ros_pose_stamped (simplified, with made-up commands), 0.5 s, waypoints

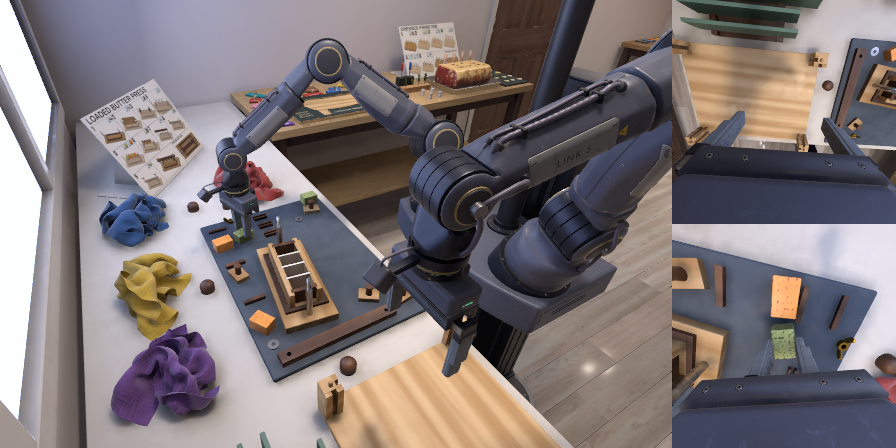R 540 -383 846, -1 0 -100, 31 -95 0, 31. L 471 250 1064, 0 0 -100, 0 -100 0, 110. Base. Camera 743 493 1486, -40 -71 -58, -88 48 2
right_pose: {position: {x: 0.5400, y: -0.3834, z: 0.8455}, orientation: {x: -0.987, y: -0.158, z: 0.004, w: 0.000}}
right_gripper: {position: 0.0307}
left_pose: {position: {x: 0.4711, y: 0.2501, z: 1.0642}, orientation: {x: -1.000, y: 0.000, z: 0.001, w: 0.000}}
left_gripper: {position: 0.1100}
base: {forward: 0.0000, left: 0.0000, turn_left: 0.000}

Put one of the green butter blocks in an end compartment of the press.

right_pose: {position: {x: 0.5404, y: -0.3816, z: 0.8652}, orientation: {x: -0.987, y: -0.159, z: 0.003, w: -0.002}}
right_gripper: {position: 0.0268}
left_pose: {position: {x: 0.4711, y: 0.2500, z: 1.0642}, orientation: {x: -1.000, y: 0.000, z: 0.000, w: 0.001}}
base: {forward: -0.0002, left: 0.0000, turn_left: 0.000}
